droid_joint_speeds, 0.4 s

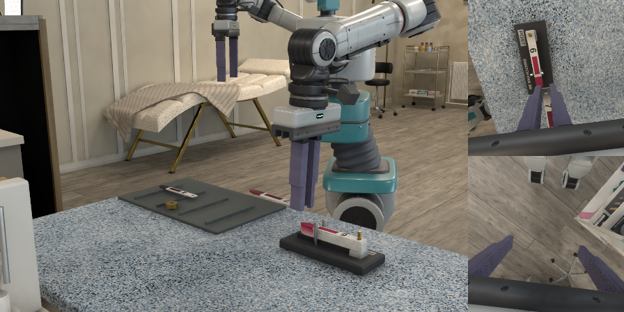R joints 114 17 -84 98 -65 98 -96, 372 -20 234, 0 0 -100, 0 100 0, 128. L joints 64 136 -86 84 -68 76 97, 38 719 91, 4 1 -100, 50 87 3, 16. Torso joints 372. Camera -81 1610 387, 25 -94 -23, -97 -26 -1

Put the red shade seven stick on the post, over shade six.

[0.00, 0.00, 0.00, 0.00, 0.00, 0.00, 0.00, 0.00, 0.37, 0.15, -0.26, -0.62, 0.12, 0.07, -0.80, 0.91, -0.001]
